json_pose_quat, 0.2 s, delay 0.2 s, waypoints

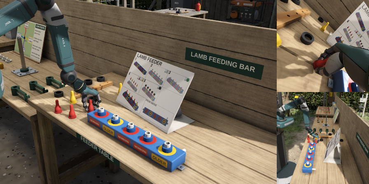R 541 94 22, 0 0 -100, 99 16 0, 27, tips 15 21 125, 24 62 126, 6 64 125. Base. Camera 168 -1169 698, 42 81 -41, 89 -45 1
{"arm": {"position": [0.541, 0.094, 0.022], "rotation": [0.001, -0.648, -0.762, 0.001], "gripper": 0.027, "thumb": [0.015, 0.021, 0.125], "index": [0.024, 0.062, 0.126], "middle": [0.006, 0.064, 0.125]}, "base": [0.000, 0.000, 0.000]}

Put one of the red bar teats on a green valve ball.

{"arm": {"position": [0.540, 0.094, 0.022], "rotation": [-0.001, -0.649, -0.761, 0.003], "gripper": 0.010, "thumb": [0.017, 0.037, 0.122], "index": [0.023, 0.058, 0.124], "middle": [0.006, 0.057, 0.123]}, "base": [-0.001, 0.000, 0.001]}
